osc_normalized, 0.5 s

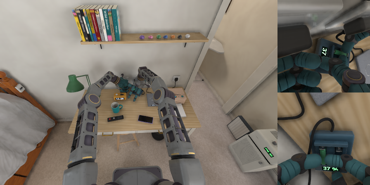R 1021 -42 36, 24 13 -96, -84 53 -14, 6, tips 0 -20 208, 37 155 214, 0 14 210, -37 157 213. L 1020 38 53, 24 -59 -77, -28 -80 53, 0, tips 0 0 232, 37 -18 173, 0 -18 174, -37 -18 173. Camera 60 -3 987, 69 -3 -72, -5 -100 0

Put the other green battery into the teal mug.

[-0.037, -0.032, 0.209, 0.000, 0.000, 0.000, 1.00, 0.000, 0.014, -0.004, 0.000, -0.097, 0.060, 0.000, -0.025, -0.011, 0.000, -0.090, 0.061, 0.000, -0.001, 0.000, 0.000, 0.000, 0.000, 1.00, 0.000, 0.000, 0.000, 0.000, 0.000, 0.000, 0.000, 0.000, 0.000, 0.000, 0.000, 0.000]
